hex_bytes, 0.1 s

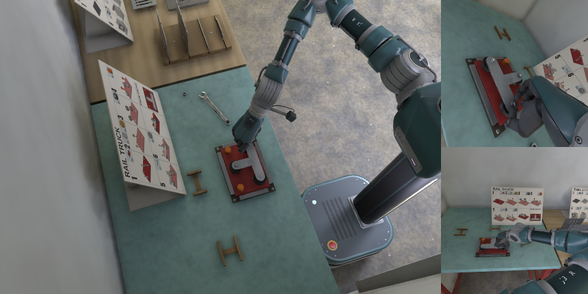R 91 1194 564, -1 100 1, -61 0 -79, 8, tips 17 30 107, 18 63 108, 6 43 74, -10 40 65, -21 40 59. Base. Camera 1245, 0 91 42, 100 0 0

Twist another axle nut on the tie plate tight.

8008008007FC8006D0EB4800800800800800800800800800800800800800800800800800800
